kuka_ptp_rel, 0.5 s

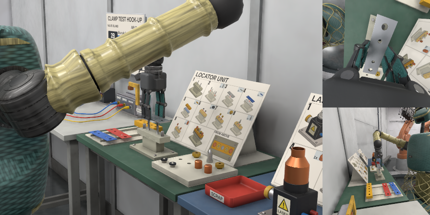R joints 119 24 64 108 112 71 -5, 657 32 145, -1 0 -100, 99 -17 -1, 44. Torso joints 574. Camera -411 -1201 520, 65 73 -21, 74 -67 0

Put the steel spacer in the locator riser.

PTP_REL {A1 -0.58, A2 -0.18, A3 -0.50, A4 0.19, A5 -0.73, A6 -0.74, A7 0.35}
GRIP(33.7)
